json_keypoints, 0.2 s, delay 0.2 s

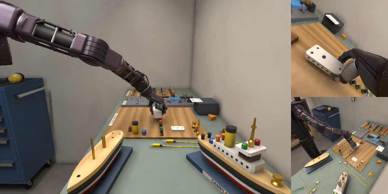R 578 -442 56, 5 2 -100, 57 -82 2, 36, tips 13 15 104, 20 64 105, 5 64 105, -8 34 50, -18 34 45. Base. Camera -114 -890 357, 77 58 -26, 60 -80 -1
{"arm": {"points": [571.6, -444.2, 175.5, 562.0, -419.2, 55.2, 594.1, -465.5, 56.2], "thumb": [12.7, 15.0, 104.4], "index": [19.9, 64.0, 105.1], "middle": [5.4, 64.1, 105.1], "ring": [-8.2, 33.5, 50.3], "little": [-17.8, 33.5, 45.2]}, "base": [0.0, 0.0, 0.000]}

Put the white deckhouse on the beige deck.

{"arm": {"points": [501.3, -466.7, 207.4, 497.2, -446.7, 87.4, 519.7, -481.6, 88.0], "thumb": [14.7, 41.2, 97.3], "index": [18.7, 50.6, 102.5], "middle": [4.7, 50.6, 101.3], "ring": [-8.3, 33.6, 49.2], "little": [-17.7, 33.4, 43.5]}}
